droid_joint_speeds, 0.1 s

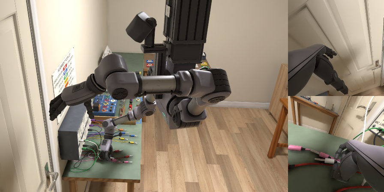R joints -5 27 68 79 -65 -81, 310 -351 800, -12 21 -97, 61 78 9, 5, tips 16 33 107, 22 62 110, 5 44 74, -11 40 66, -27 38 60. L joints 0 138 86 -22 50 164, 503 367 1620, 13 -18 -98, -98 15 -16, 96, tips 15 12 123, 26 -105 124, 5 -106 125, -16 -106 122, -40 -102 103. Torso joints 655. Base. Camera 481 1174 2103, -22 -86 -47, -97 23 4

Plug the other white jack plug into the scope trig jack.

[0.00, 0.00, 0.01, 0.00, 0.00, 0.01, 0.94, 0.000, 0.000, 0.000, 0.000, -0.022, -0.001, 0.000, 0.000, 0.000, 0.000, 0.000, 0.000, 0.000, 0.000, 0.000, 0.00, 0.00, 0.00, 0.00, 0.00, 0.00, 0.00, 0.000, 0.000, 0.000, 0.000, 0.000, 0.000, 0.000, 0.000, 0.000, 0.000, 0.000, 0.000, 0.000, 0.000, 0.000, -0.001, 0.000, 0.000, 0.00]
